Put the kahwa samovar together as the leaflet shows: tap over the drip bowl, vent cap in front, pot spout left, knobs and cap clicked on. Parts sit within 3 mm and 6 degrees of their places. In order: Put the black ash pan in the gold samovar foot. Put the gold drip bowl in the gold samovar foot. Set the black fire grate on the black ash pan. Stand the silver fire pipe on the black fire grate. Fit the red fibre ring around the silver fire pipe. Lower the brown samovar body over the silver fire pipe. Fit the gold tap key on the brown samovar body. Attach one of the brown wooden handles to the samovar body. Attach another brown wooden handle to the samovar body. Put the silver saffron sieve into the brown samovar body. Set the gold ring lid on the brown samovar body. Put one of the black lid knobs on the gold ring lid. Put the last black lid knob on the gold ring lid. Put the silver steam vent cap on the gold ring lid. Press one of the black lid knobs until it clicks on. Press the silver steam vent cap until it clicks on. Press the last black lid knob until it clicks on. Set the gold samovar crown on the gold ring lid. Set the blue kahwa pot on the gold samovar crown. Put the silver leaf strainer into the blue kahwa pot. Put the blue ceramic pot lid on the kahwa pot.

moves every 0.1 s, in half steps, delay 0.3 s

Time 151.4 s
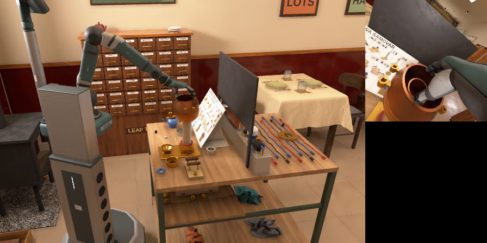C525 R502654647522597513597478503083t517507627i522605624m503605625e390561625

R502550500500502504500
R500554498i511524486m488535484
R498556498502502500500t502454481
R498556500
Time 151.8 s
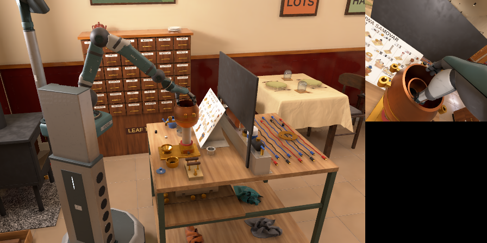C525 R503664648515598512599484503083t517508628i522606624m503605625e397563626

R498556500
R498556500i510524486m489535484
R498556498502502500500
R498546498
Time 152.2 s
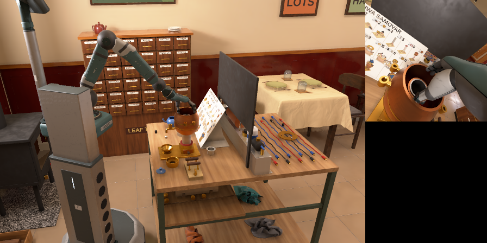C525 R503677648515598513599485502083t516508628i522606624m503606625e405566627

R498536500t503453481m490535484
R498522500
R498512500t504453481i509523486
R498506500
